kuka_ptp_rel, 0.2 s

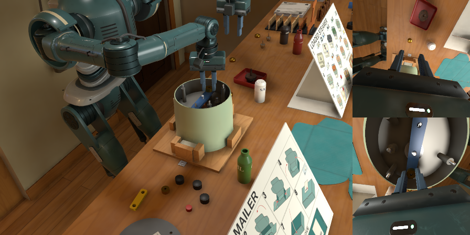R joints 94 12 -96 89 -86 85 145, 445 15 165, 1 0 -100, -93 -37 -1, 22. L joints 113 58 -103 108 -76 93 -41, 426 267 255, 0 1 -100, 100 -1 0, 38. Torso joints 392. Base. Camera 883 -836 761, -45 66 -60, 86 50 -10

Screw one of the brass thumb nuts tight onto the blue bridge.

R: PTP_REL {A1 0.00, A2 0.16, A3 -0.04, A4 -0.10, A5 0.37, A6 -0.26, A7 13.05}
R: GRIP(0.1)
